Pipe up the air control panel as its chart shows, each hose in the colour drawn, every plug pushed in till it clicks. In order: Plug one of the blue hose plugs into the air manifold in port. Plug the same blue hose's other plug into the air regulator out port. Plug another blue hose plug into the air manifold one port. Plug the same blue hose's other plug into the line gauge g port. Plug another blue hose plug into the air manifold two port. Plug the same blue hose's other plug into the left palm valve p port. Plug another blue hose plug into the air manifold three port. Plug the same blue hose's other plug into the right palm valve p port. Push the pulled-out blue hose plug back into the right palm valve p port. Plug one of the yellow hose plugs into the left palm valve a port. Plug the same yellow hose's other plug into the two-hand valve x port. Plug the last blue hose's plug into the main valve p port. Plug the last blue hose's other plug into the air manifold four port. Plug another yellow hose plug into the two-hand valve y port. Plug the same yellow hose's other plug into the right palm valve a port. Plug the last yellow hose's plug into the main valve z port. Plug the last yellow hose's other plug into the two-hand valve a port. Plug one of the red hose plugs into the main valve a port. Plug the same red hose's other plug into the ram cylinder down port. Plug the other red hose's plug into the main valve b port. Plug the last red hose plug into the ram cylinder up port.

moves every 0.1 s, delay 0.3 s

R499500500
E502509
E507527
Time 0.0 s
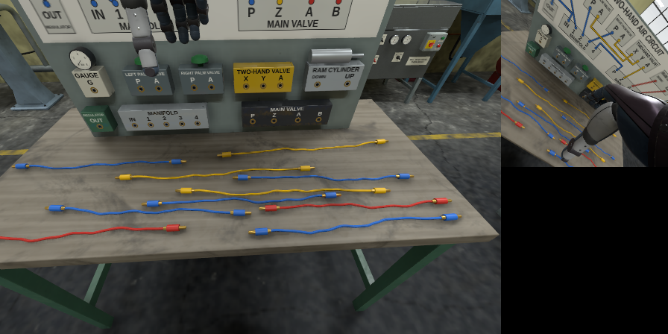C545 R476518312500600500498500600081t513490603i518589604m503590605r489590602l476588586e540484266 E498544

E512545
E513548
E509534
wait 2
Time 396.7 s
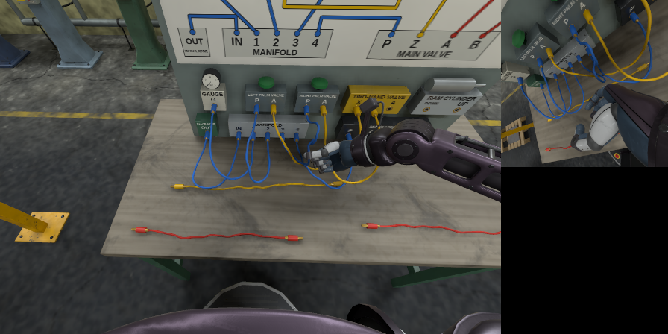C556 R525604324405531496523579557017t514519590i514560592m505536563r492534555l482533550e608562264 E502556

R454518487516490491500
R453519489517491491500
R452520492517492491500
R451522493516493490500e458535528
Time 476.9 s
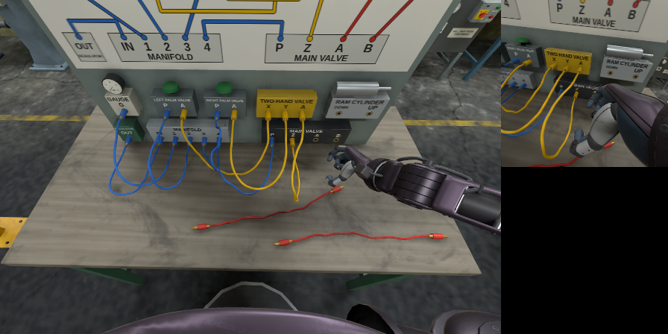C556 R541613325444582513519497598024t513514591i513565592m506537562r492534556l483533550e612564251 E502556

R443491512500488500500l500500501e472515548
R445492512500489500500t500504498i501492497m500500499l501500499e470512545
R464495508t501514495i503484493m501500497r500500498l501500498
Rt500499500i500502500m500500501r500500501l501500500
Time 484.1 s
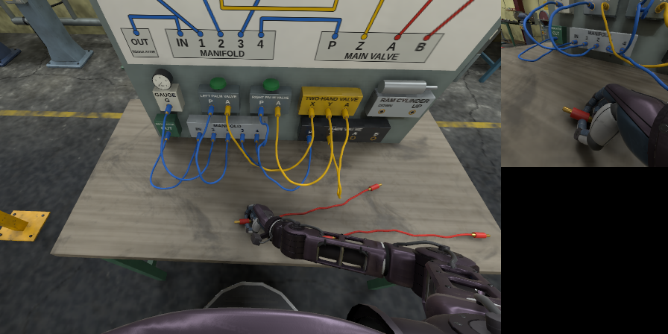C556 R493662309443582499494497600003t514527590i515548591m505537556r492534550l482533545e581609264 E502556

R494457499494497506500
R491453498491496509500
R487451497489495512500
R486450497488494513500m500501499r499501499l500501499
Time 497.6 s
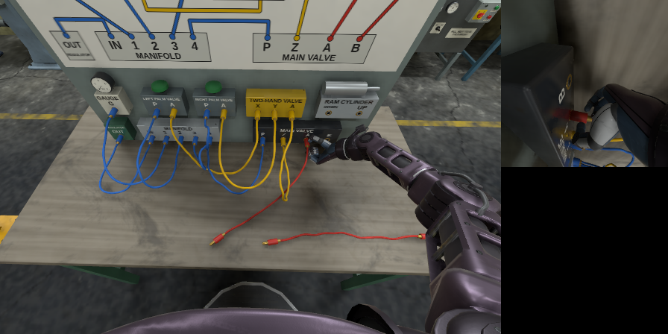C556 R544645370419505559495599484015t514520590i514559591m505537560r492534554l482533549e583589286 E502556

R510498491i500499500
R519495483502499499500
R520489474505495498500
R512484468509491496500l500500499e531487473
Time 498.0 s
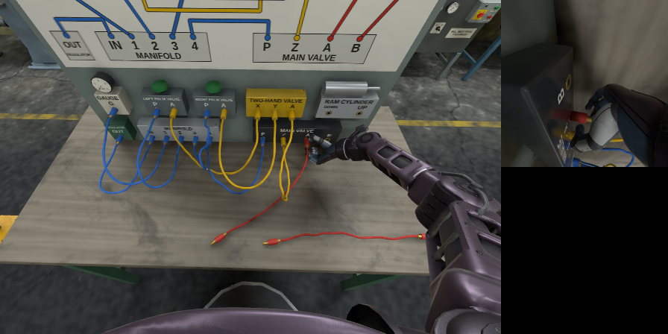C556 R544645369419506559495599484018t514518590i514561591m505537562r492534555l482532551e583589286 E502556

R504480466512488495500
R498478467514487494500
R494477469514486494500
R492476471514486495500
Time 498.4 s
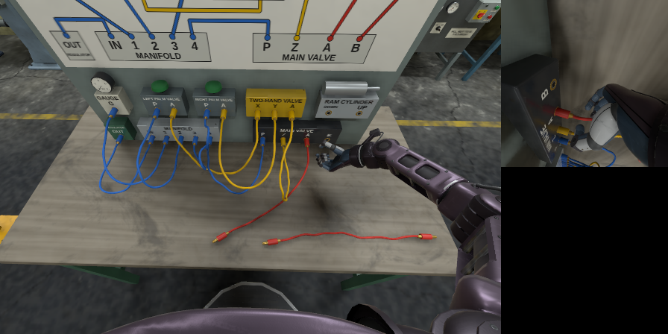C556 R551640359415504553500600492018t514518591i514560591m505537562r492534556l482533551e592586278 E502556

R490475473514486495500
R489477474514486494500
R487477475514486494500
R486478476514486494500
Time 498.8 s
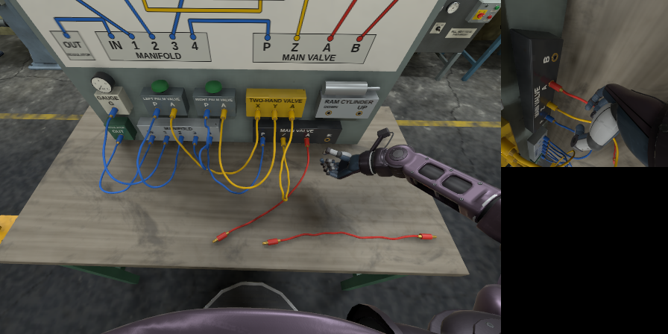C556 R548631346407503537508599513017t514518591i514560591m505537562r492534555l482533551e602580268 E502556

R485479476514486495500
R484481475514486495500
R482483474514486494500
R481486475514487494500
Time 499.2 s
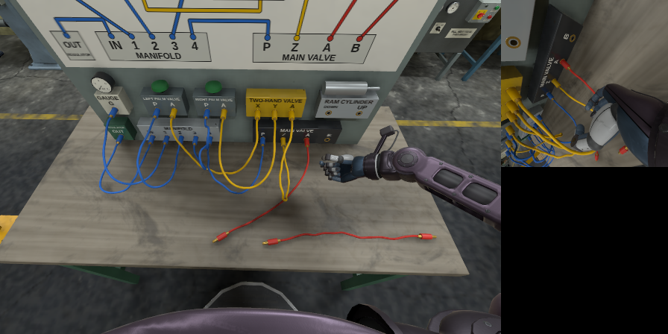C556 R543623336402505520512594533017t514518591i514560591m505537562r492534555l482533551e607575261 E502556

R480489475514487494500
R479492474514486495500
R478495473514486495500
R477498474514487494500
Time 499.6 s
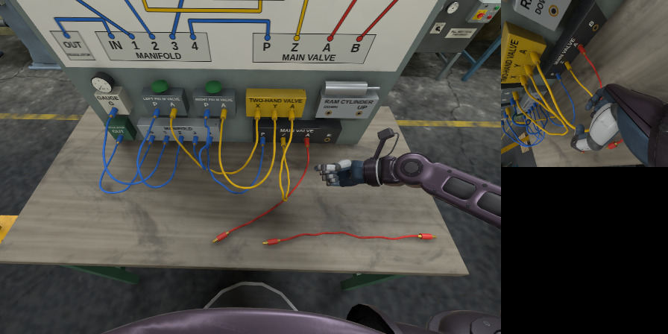C556 R537616326401511503511584553017t514518591i514560591m505537562r492534555l482533551e609571256 E502556

R477500474514487494500
R476502475514486494500
R475506476514486494500e498503504
R474509478513486494500
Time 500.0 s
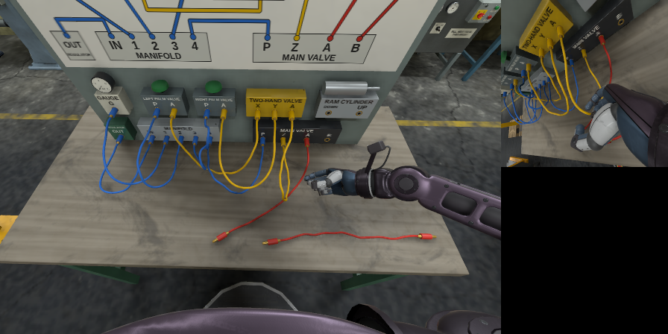C556 R528615315403520488506571570017t514518591i514560591m505537562r492534555l482533551e610569254 E502556

R473511479514487494500
R473513480514487494500
R473515482514487494500
R473517485514486494500
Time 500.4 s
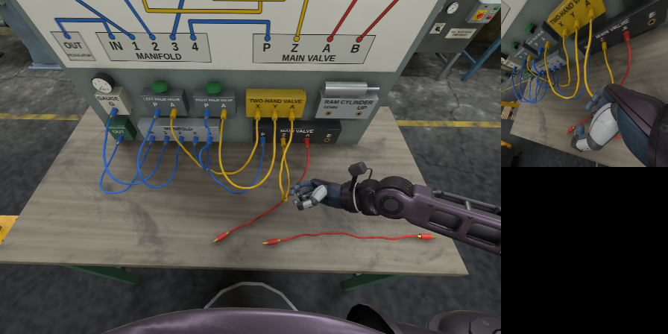C556 R519618305409532475497556583017t514518591i514560591m505537562r492534555l482533551e610571255 E502556

R473519489514486494500
R473520492514487494500
R473521495514487494500
R473521498514487494500
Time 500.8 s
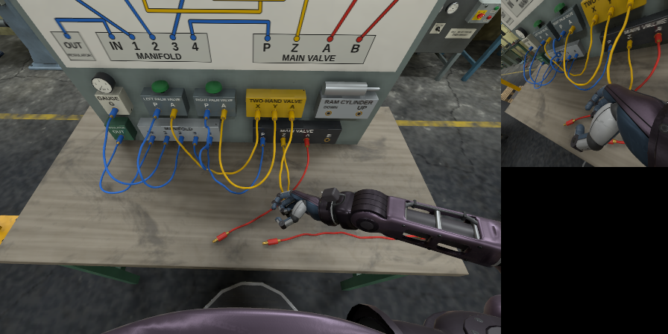C556 R509625298417545466484540591017t514518591i514560591m505537562r492534555l482533551e606579259 E502556

R473521502514487493500
R473520506514487493500
R475519510514487494500
R475518513514487494500
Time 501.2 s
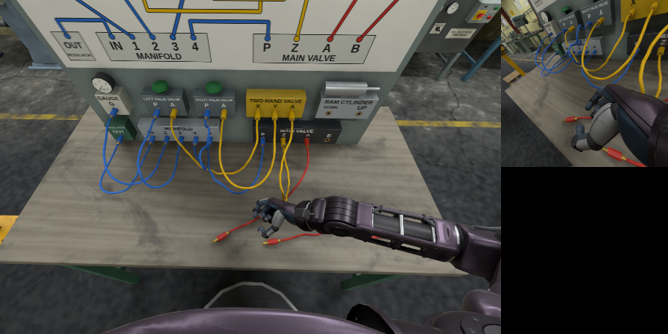C556 R499634296428558462470524592017t514518591i514560591m505537562r492534555l482533551e599589264 E502556

R476518517514487494500e476505528
R477518517514487494500
R478522508514488494500
R479524497512489495500
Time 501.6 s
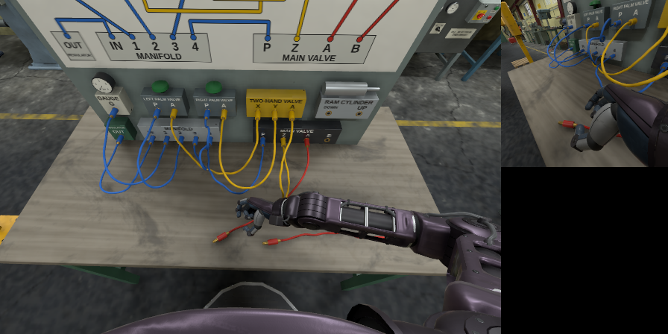C556 R489642300441571462455509589017t514518591i514560591m505537562r492534555l482533551e589595273 E502556

R486517494508493497500
R494507497
R499501499
hold
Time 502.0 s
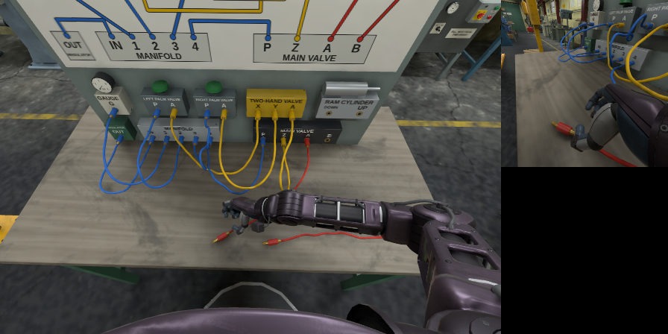C556 R482651303452581467441498581017t514518591i514560591m505537562r492534555l482533551e580598280 E502556

hold
R496506493500506499500
R493513488500512499500
R492518487500511500500
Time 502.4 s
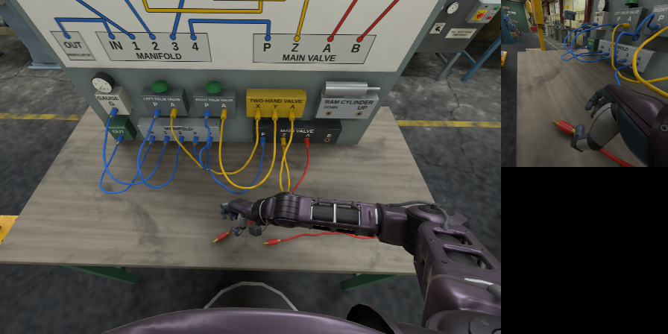C556 R481652303453582468440497580017t514518591i514560591m505537562r492534555l482533551e578600280 E502556

R492520491500507500500
R493519495
R494516497
R497509498
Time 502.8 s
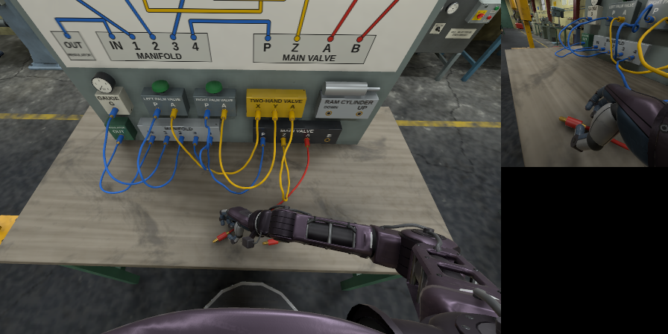C556 R479657299449582473450497586017t514518591i514560591m505537562r492534555l482533551e576608272 E502556

hold
hold
Rt500505500i500495500
hold
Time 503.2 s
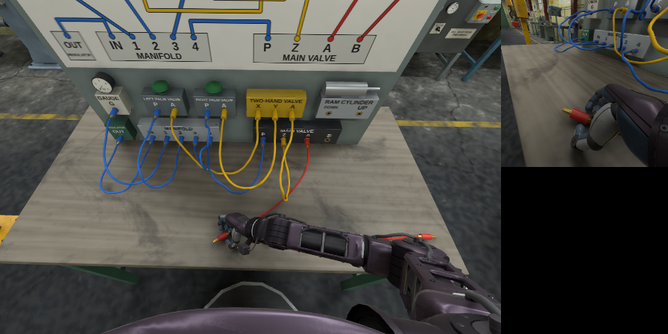C556 R477662298449582474451497587017t514518591i514560591m505537562r492534555l482533550e573612268 E502556

Ri501495500
Ri501495500
Ri501495500
Rt500498500i500495500
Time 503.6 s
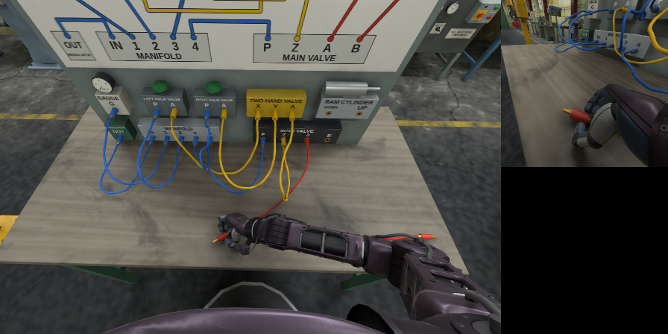C556 R477662298449582474451498587011t514522591i514556591m505537562r492534555l482533551e573612268 E502556

Rt500497500i500495500
Ri500495500
Ri501495500
Ri501495500
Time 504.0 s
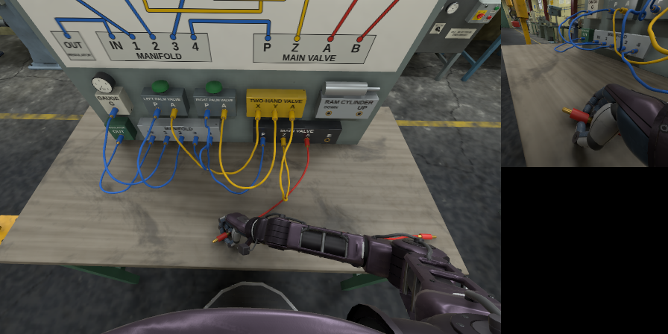C556 R477662298449582474451498587009t514522591i515550592m505537562r492534555l482533551e573612268 E502556

Rt501511496i502492495m500500499r500500499l500500499
Rt502521491i503484488m500500497r500500497l500500498
Rt504527485i505479481l501500498
R499500500t504526485m500500497l501500498
